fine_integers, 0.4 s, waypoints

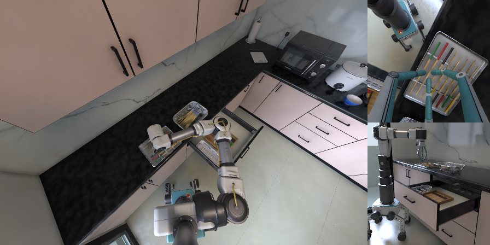R 421 107 270, 0 0 -100, 81 58 0, 15, tips 0 -15 198, 12 7 197, -12 7 197. Base. Camera 123 -11 1164, 49 -6 -87, -12 -99 0
42090,10677,26950,-14384,-27921,1,1527,0,-1450,19804,1194,703,19747,-1192,683,19736,0,0,0

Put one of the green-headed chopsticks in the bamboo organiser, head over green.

41953,9152,22146,-14384,-27925,13,1151,0,-1418,19822,1173,712,19874,-1180,708,19860,-33,23,0
